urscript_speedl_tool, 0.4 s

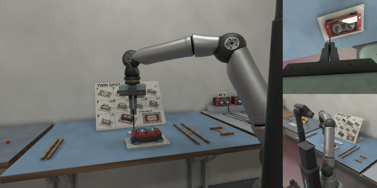R -39 162 682, 0 100 -1, 100 0 2, 4. Base. Camera 318, 0 13 99, 100 3 0

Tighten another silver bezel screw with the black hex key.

speedl(in_tool([0.000, 0.000, 0.029, -0.01, 0.01, -0.01]), a=5)
rq_move(255)
set_base([0.000, 0.000, 0.000])
